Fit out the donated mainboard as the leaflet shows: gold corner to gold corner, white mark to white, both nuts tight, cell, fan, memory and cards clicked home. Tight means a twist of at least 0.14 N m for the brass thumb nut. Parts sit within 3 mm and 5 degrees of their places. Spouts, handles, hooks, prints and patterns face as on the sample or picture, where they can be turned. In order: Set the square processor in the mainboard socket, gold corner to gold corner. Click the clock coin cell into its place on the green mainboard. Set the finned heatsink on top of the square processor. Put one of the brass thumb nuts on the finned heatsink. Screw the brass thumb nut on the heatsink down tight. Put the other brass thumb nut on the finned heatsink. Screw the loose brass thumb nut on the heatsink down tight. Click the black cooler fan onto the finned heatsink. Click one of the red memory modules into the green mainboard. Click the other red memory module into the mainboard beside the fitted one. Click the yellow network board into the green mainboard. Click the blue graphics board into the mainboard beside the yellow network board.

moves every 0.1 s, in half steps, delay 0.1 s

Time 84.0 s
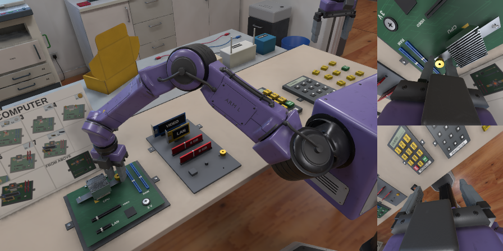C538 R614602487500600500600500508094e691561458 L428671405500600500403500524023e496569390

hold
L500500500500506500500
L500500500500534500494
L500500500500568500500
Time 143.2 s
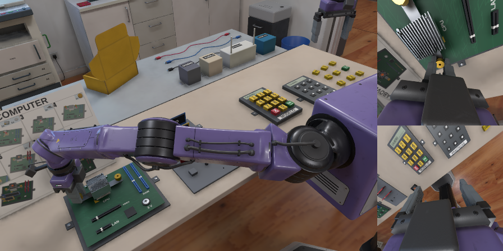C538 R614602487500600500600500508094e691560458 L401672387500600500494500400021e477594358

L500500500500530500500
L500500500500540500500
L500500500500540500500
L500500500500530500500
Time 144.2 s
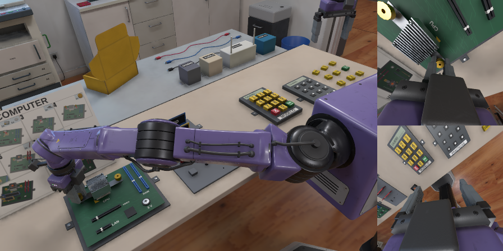C538 R614602487500600500600500508094e691560458 L401672387500600500469500405020e477594358

hold
L501500502500500500512
hold
hold
hold
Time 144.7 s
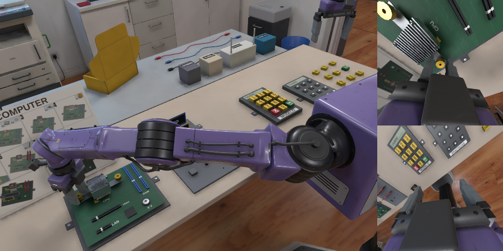C538 R614602487500600500600500508094e691560458 L401672387500600500469500405032e477595358

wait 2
L499496498
L500490500
L502472499
L505454503e505480480
L519442507500498500500
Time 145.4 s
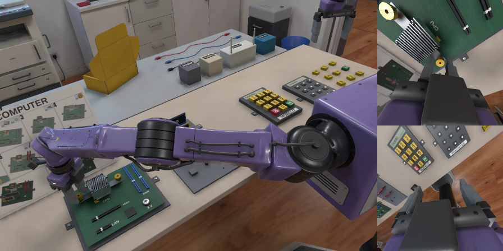C538 R614602487500600500600500508094e691560458 L401669387500600500469500405032e477594357

L537442512500494500500
L569456522500488500500
L594474531500482500500
L618490541500480500500
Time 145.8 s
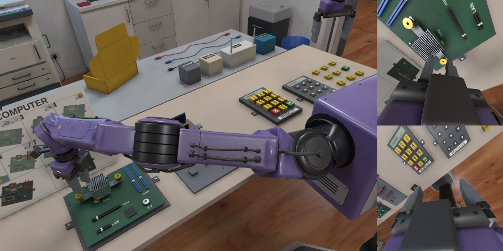C538 R614602487500600500600500508094e691561458 L409660390500600500473500404032e479587350

L627500544499478498540
L632504545499476498540
L632508545499476498536e532436489
L634510545499476498500e532434501
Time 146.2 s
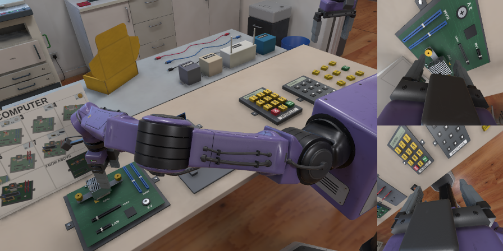C538 R614602487500600500600500508094e691560458 L430660397499600500486500401080e483578339

L633510543499476498500e531438512
L633510543499476498500e530444518
L631510543499476498500e529448527
L632512545501476498500e528450533
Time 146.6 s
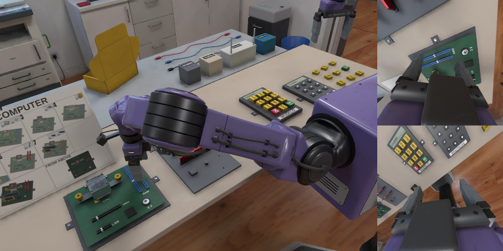C538 R614602487500600500600500508094e691560458 L452662405499600500500500400080e488567340

L632510545501476498500e529452542
L634512545499476498500e530454552
L634512545499476498500
L632512545500476500500
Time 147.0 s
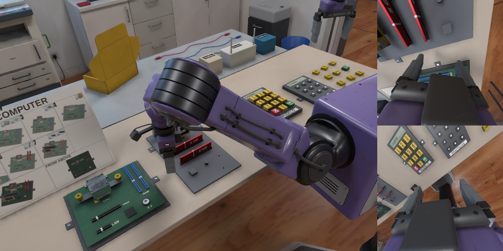C538 R614602487500600500600500508094e691560458 L475663412499600500514500401080e494558347

L632512545500476500500
L632512547499476498500
L634512546501476498500
L634514546501476498500
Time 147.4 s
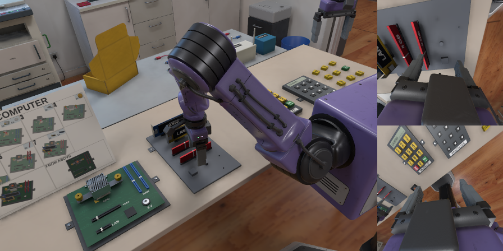C538 R614602487500600500600500508094e691560458 L497665420499600500528500404080e501551360

L634514545501476498500
L632518545499478498500e564486590
L634520545499478498500e567492589
L632522547501478498500
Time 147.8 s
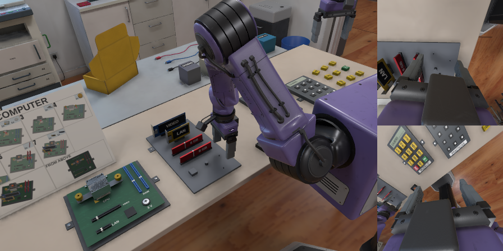C538 R614602487500600500600500508094e691560458 L519667427499600500541500409080e512546375

L634522546501476498500
L634522545501476498500
L631520543499476498500
L615520537499480498500
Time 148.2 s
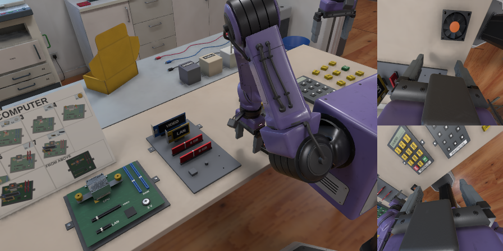C538 R614602487500600500600500508094e691560458 L541670435498600500553501416080e526545389

L597518532501484498500
L567514522501490496500
L539510514501494498500
hold
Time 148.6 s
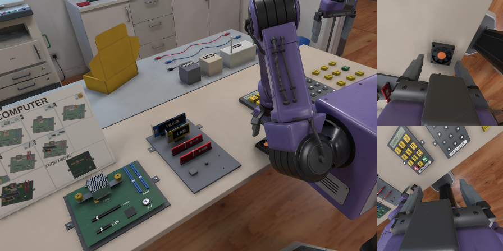C538 R614602487500600500600500508094e691561458 L556673440499600500561501421080e539547397

hold
hold
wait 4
L500502500499500498488
L500506500
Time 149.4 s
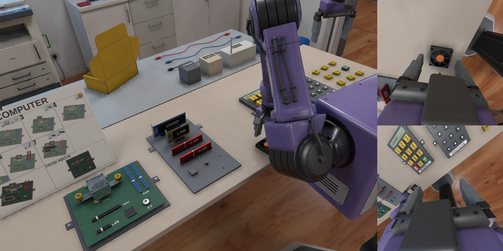C538 R614602487500600500600500508094e691561458 L557674441499600500561501421080e540548398

L500518500
L500528500500498500500
L499532498
L499530498
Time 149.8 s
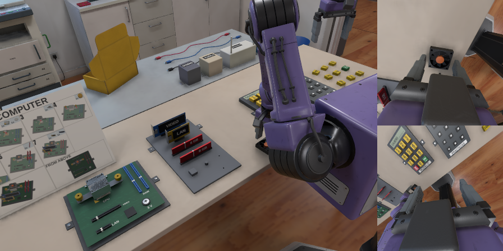C538 R614602487500600500600500508094e691561458 L558676441500600500562500421068e540550400

L500520500
L500512500
hold
hold
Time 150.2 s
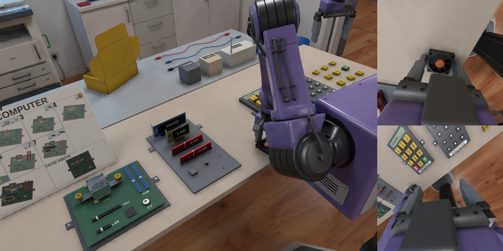C538 R614602487500600500600500508094e691561458 L557680441500600500562500422068e541552403

hold
L500500500500500500460
L500500500500500500460
L500500500500500500460
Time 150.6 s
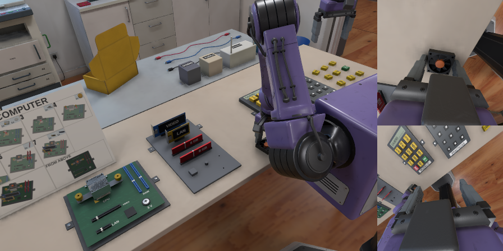C538 R614602487500600500600500508094e691561458 L557680441500600500562500422057e541552403

L500500500500500500490
L500500500500500500490
L500500500500500500490
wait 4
L499498498
L499494498
L493486496
L481476493
L456468486
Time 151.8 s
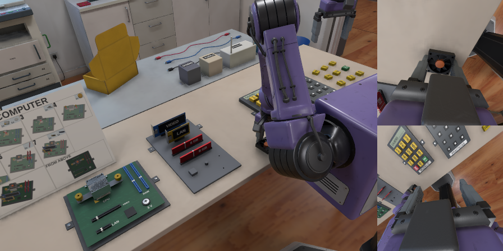C538 R614602487500600500600500508094e691561458 L557680440500600500562500422057e541551403

L431462478500502500500
L406464469
L390466465
L381470462
